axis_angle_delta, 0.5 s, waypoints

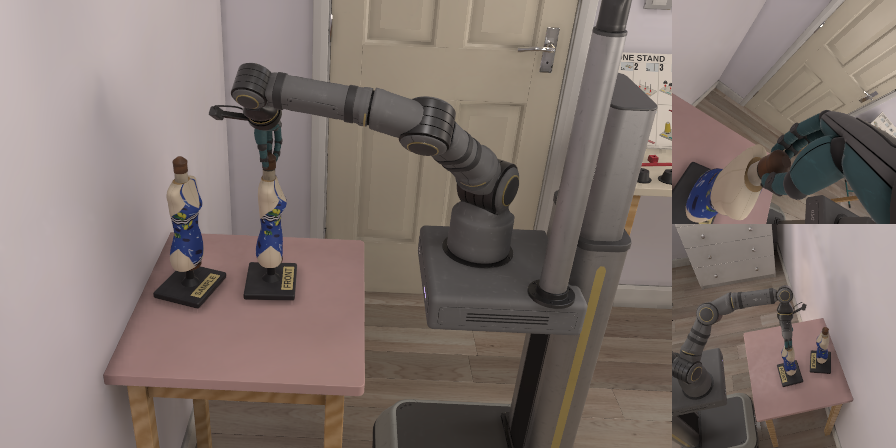R 504 9 1041, 0 -1 -100, -24 -97 0, 21, tips 13 21 105, 20 54 105, 6 55 105. Base. Camera 343 1286 1627, 1 -87 -50, -100 -3 3

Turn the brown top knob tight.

position: 0.0 0.1 0.1; rotation: 0.05 0.01 1.00 9.6; gripper: 2.7; thumb: 0.0 -0.4 0.0; index: 0.0 0.3 0.0; middle: 0.0 0.3 0.0
base: 0.0 0.0 0.0
